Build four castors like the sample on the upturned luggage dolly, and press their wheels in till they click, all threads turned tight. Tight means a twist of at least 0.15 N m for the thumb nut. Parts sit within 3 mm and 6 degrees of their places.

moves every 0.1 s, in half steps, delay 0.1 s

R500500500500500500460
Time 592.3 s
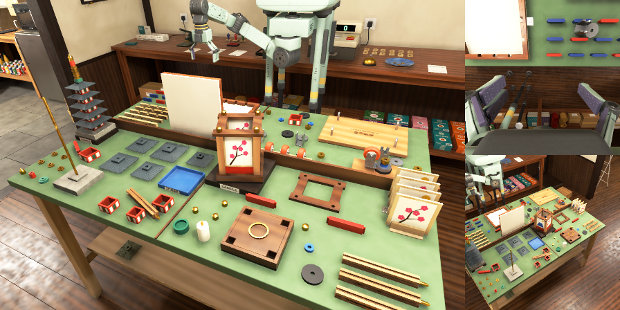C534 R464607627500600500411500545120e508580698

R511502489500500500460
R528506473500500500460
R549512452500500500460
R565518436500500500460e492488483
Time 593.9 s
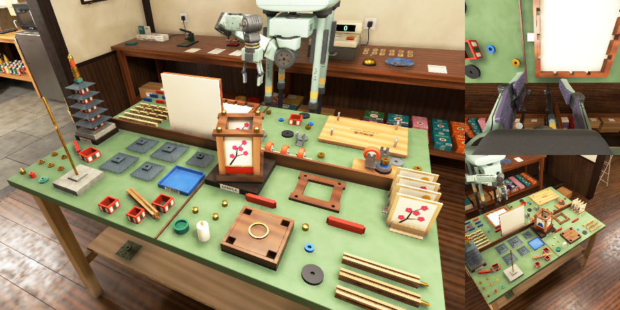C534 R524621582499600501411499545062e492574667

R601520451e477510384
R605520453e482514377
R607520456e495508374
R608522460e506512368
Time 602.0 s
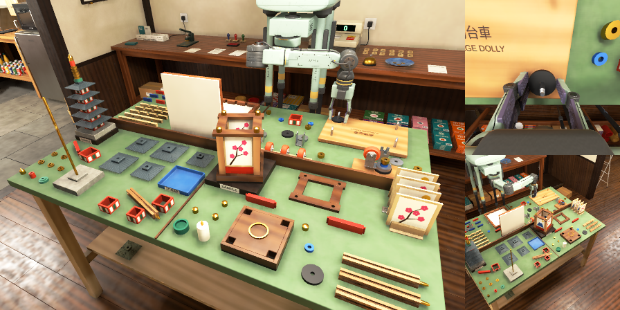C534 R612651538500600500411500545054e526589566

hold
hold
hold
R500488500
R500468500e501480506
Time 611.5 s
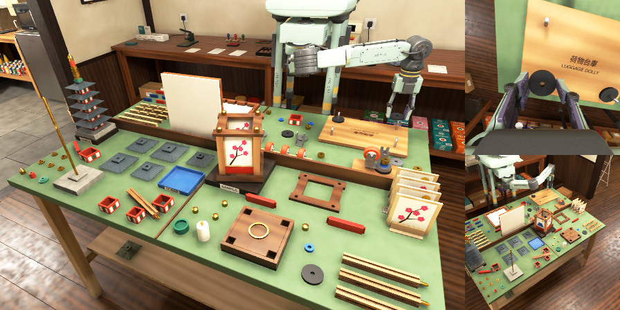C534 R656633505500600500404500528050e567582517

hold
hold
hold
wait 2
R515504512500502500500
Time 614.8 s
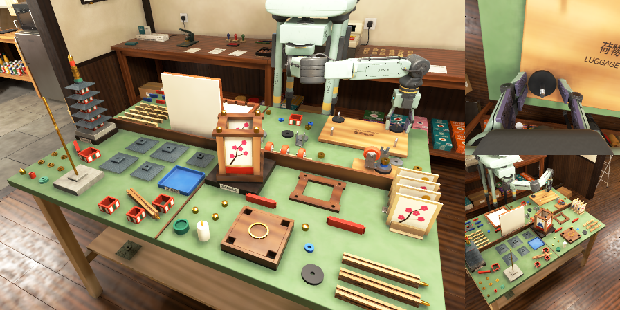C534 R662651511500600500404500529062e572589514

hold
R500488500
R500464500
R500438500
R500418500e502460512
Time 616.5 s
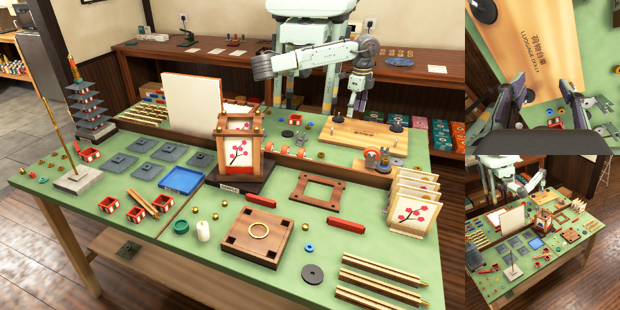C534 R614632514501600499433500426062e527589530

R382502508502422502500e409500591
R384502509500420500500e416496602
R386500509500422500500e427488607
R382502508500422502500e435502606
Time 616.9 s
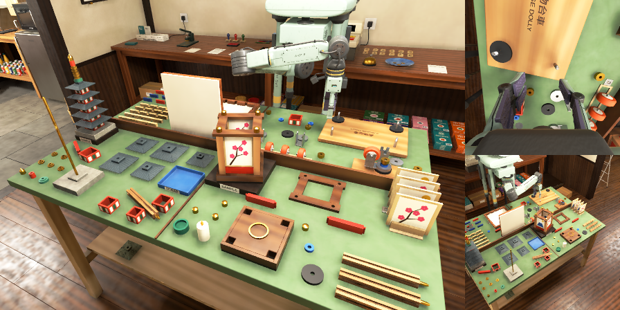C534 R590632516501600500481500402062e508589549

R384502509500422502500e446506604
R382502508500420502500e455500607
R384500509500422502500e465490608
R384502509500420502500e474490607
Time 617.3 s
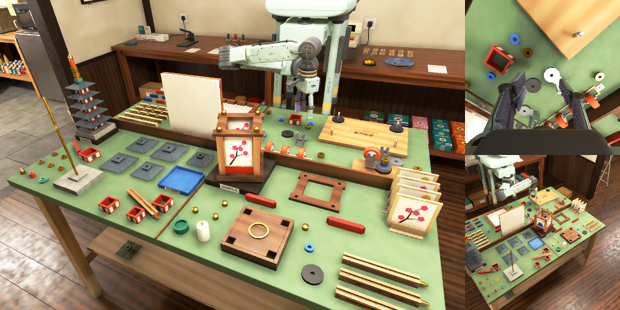C534 R566632518501600500537499407062e495590572

R384502507500422502500e482500592
R384502507500422502500e489498585
R390506508500426502500e494496576
R404516507500434502500e498498562
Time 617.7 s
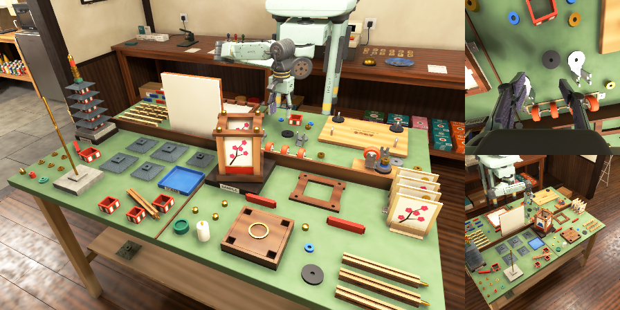C534 R542632520501600500581499441062e491589593

R429526505500450502500e497512540
R459536503502470500500e495518520
R484532500e495518505
R496516499500496502500
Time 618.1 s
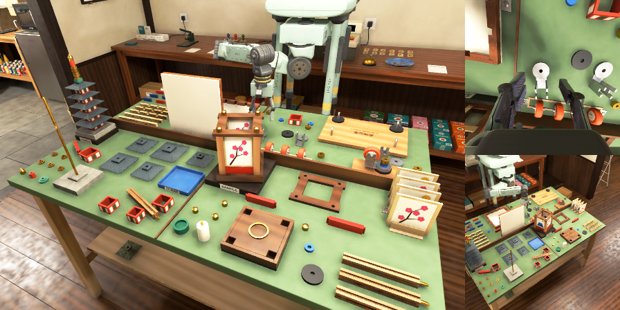C534 R526637521501600500596499473062e490591602

hold
R502500500
hold
hold
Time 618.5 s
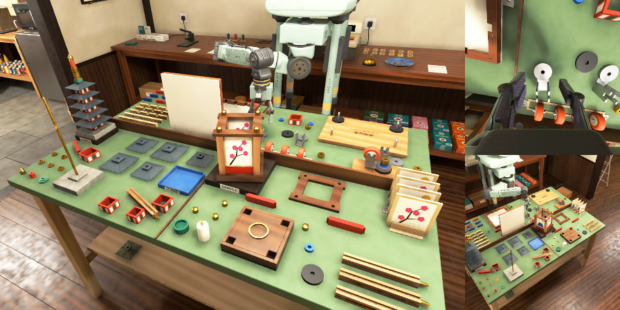C534 R526639521500600500597500475062e490593602

hold
R502522502500500500494
R501544504500498500500
R501560504
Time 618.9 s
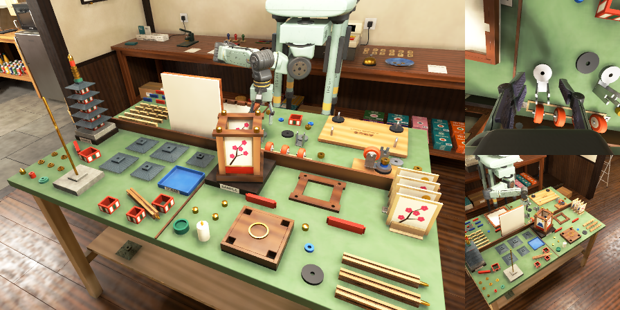C534 R526641521500600500597500475062e489593602

R500562502e495528505
R500552500e498518502
R500536500
hold
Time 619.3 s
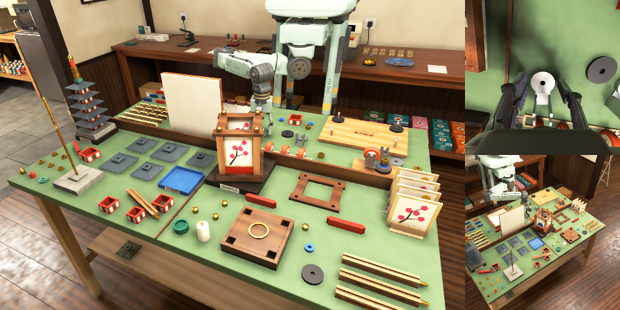C534 R526654521500600501597500476056e488599603

R500506500
R500500500
hold
R500500500500500500482
R500500500
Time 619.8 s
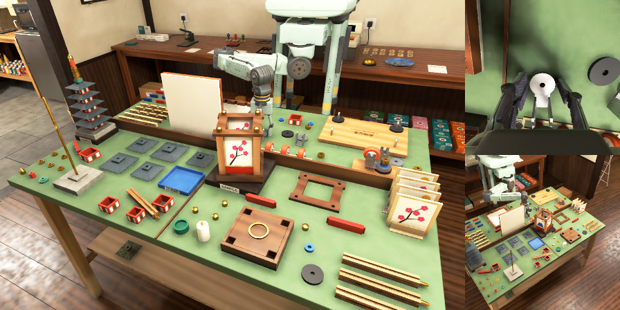C534 R526655521500600500597500476056e488600603

hold
hold
hold
hold
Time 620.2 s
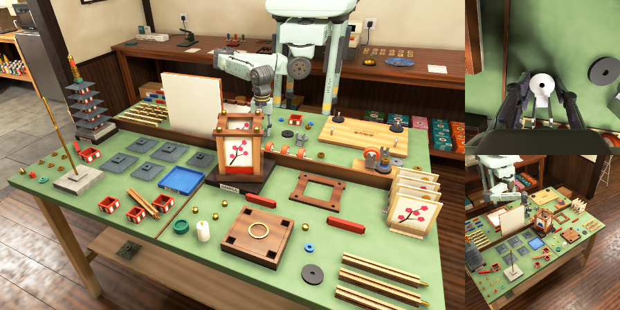C534 R526655521500600500597500476044e488600603

R500496500500500500492
R500476500
R500452500
R500424500e506462499
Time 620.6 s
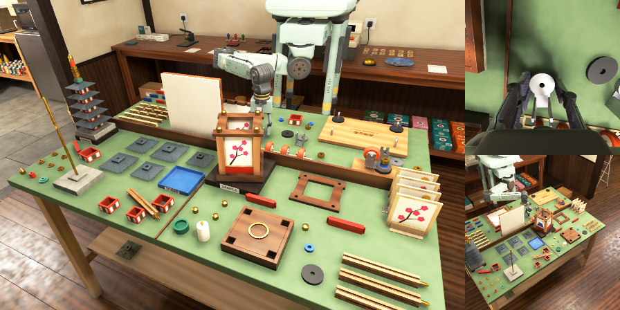C534 R526652521500600500597500476044e488600603

R504408499500502500500e509452495
R519416496500508498500e510452487
R541436493500516498500e511454475
R570466487500526500500e513454459
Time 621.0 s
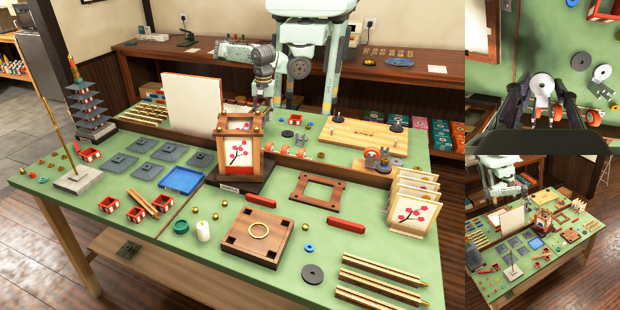C534 R529635521501600500596499472044e490591602

R595486482500536500500e518454442
R610498480500542500500e521452432
R610500480500542498500e520472422
R614498481500542498500e522486410
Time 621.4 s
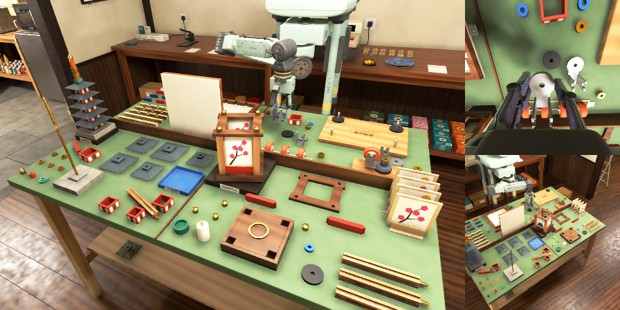C534 R545632518500600500588500452044e493581591

R612498481500542500500e525498402
R610498480498544500500e535494402
R610498480498544498500e541498401
R610498480500542498500e548502399
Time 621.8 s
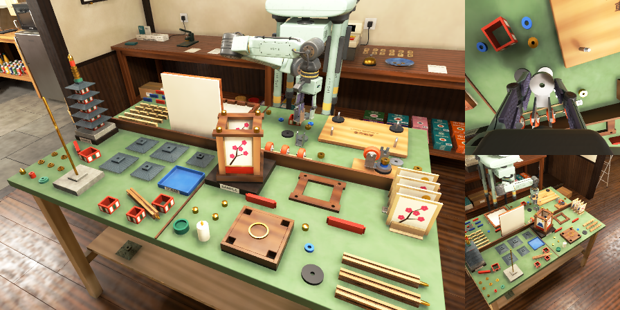C534 R572632513499600500566500425044e500578571

R612500481500542498500e556512395
R610500480500544500500e566504402
R612498481498544500500e571508405
R612498479498544500500e580496416
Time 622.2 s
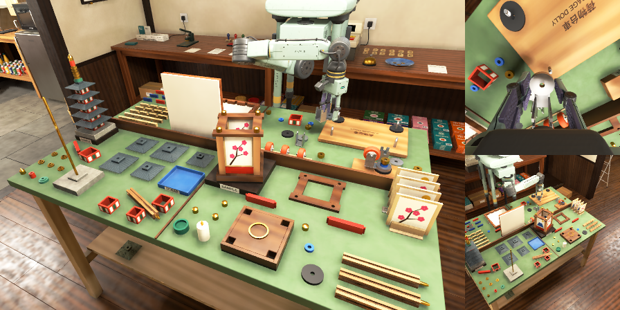C534 R595632509500600501540501408044e511579550

R612500479498544498500e585502421
R612500481500544498500e591504425
R610500480500542498500
R610500480498542500500e596500442
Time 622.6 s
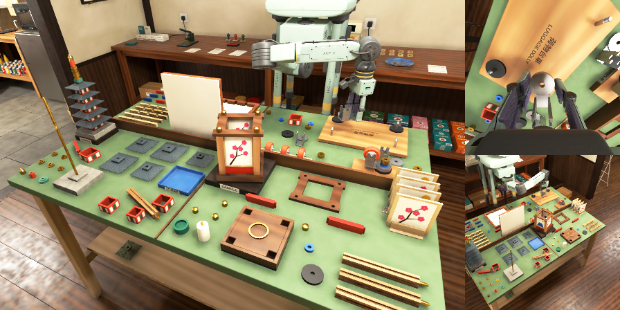C534 R618632505500600501510501401044e529579532

R612500481498544500500e602510445
R612500481498544500500e605504455
R612500479498544498500e607494468
R604500480498540498500e600488479
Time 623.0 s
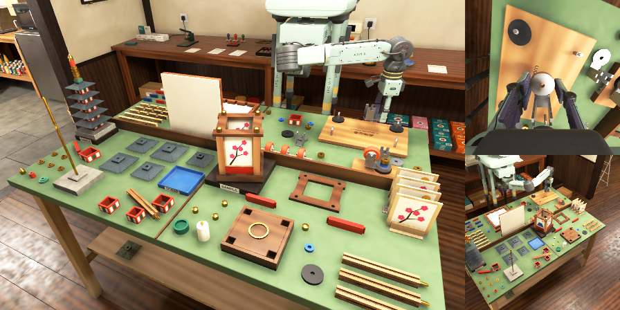C534 R641632501499600500479500402044e551580521

R597502483498538498500e595492484
R575506486498530500500e572498491
R550510490498520500500e549502494
R521506493e520502499
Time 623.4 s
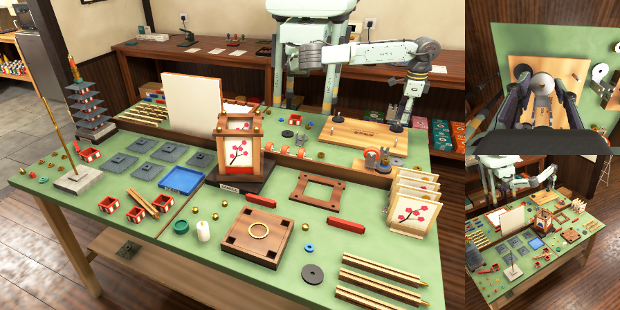C534 R660633498499600500456499410044e571579518

R506502497500504498500e504498501
Re498500500
hold
hold
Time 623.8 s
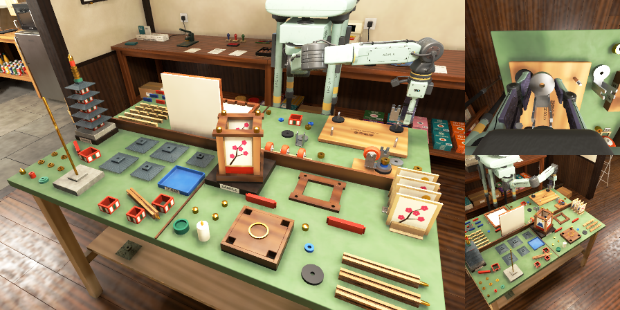C534 R661633498500600500454500411044e573579517

hold
hold
R502502518e499512496
R505504539e499524492
R505506553
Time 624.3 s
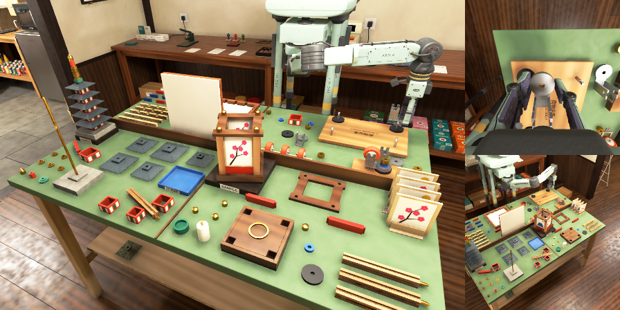C534 R662634500500600500454500411044e573580517

R505508555
R505516541
R504524527
R503528510
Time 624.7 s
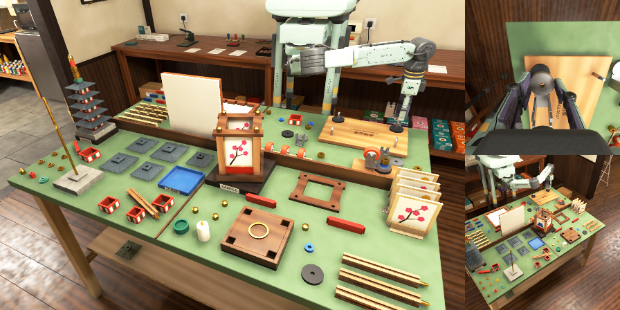C534 R663636509500600499454499411044e573582516

R501524504
R500520500
R498520500
R498520500
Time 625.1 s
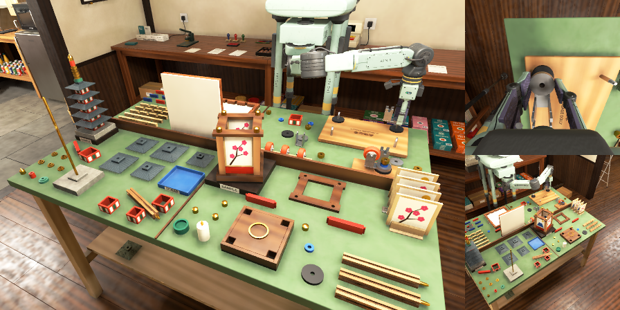C534 R663641511500600500454500411044e573585515

R500518500
R500510500
R500504500
hold
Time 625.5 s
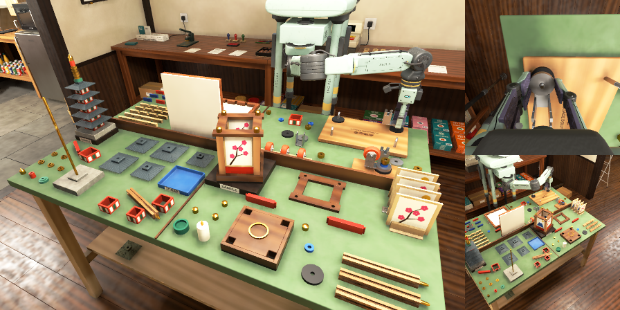C534 R663645511500600500454500411044e572587515

hold
R500508500
R500516500e504502499
R500520500e502504498
R500516500e504504499
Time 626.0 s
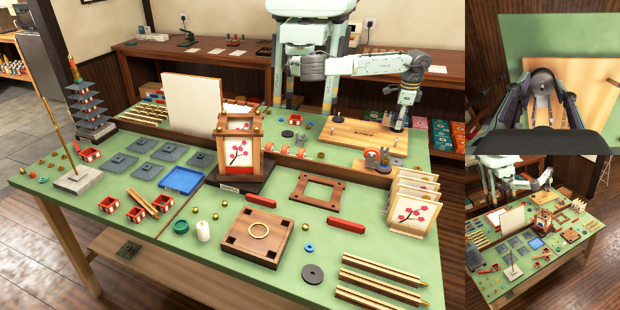C534 R663647511500600500454500411044e572587515

R500510500e500502500
hold
hold
hold
R500502500500500500518
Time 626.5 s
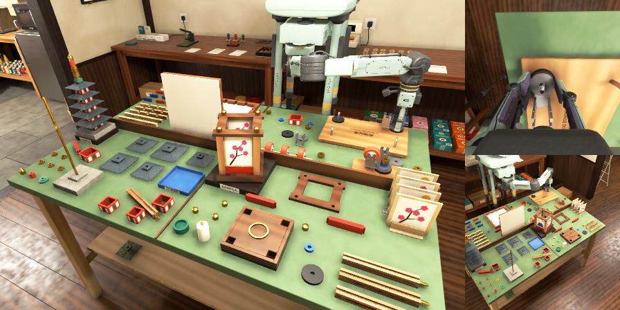C534 R663648511500600500454500411044e572587515

hold
hold
hold
hold
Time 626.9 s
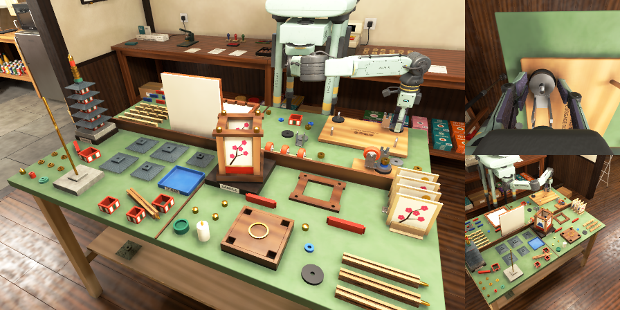C534 R663649511500600500454500411055e572588515

hold
R500486500
R500464500
R498434500
